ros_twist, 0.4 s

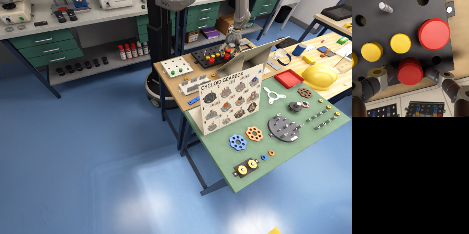R 587 21 878, 0 0 -100, 73 68 0, 51, tips 0 -38 176, 30 119 162, 0 36 178, -30 116 165. Base. Camera 852 -1098 1588, -29 45 -84, 81 59 4

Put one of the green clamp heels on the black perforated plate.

twist: {linear: {x: 0.001, y: -0.001, z: 0.020}, angular: {x: 0.00, y: 0.00, z: 0.00}}
gripper: {position: 0.051}
thumb: {thumb_x: 0.000, thumb_y: 0.000, thumb_z: 0.000}
index: {index_x: 0.000, index_y: 0.003, index_z: -0.002}
middle: {middle_x: 0.000, middle_y: 0.000, middle_z: 0.000}
ring: {ring_x: 0.000, ring_y: 0.009, ring_z: -0.008}
cmd_vel: {linear: {x: 0.000, y: 0.000}, angular: {z: 0.000}}
